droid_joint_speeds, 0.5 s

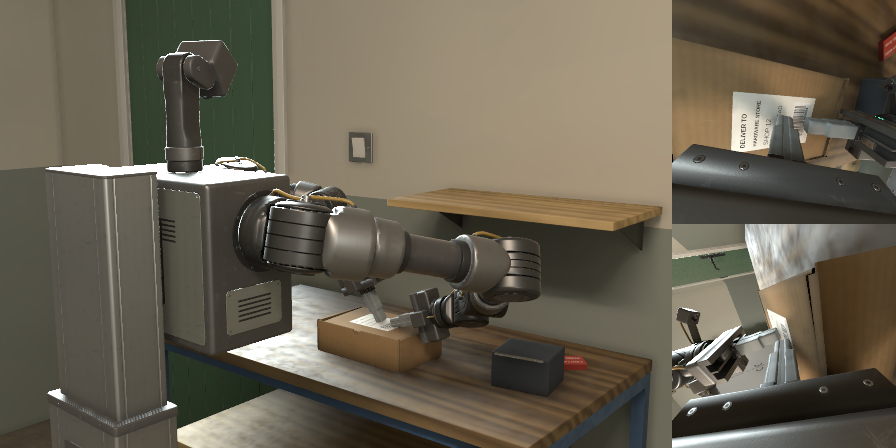R joints 78 32 -108 81 -4 35 -24, 586 -39 86, 0 94 -33, 1 -33 -94, 0. L joints 93 17 -104 89 -50 1 -19, 589 14 89, 16 -43 -89, -7 -90 42, 0. Torso joints 695. Base. Camera -759 -1103 598, 72 67 -17, 68 -73 -1

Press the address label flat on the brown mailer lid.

[0.11, 0.12, 0.01, 0.16, -0.06, -0.03, 0.04, 0.79, 0.13, 0.09, -0.01, 0.14, -0.04, 0.06, 0.08, 0.79, -0.004, 0.000, 0.000, 0.000]
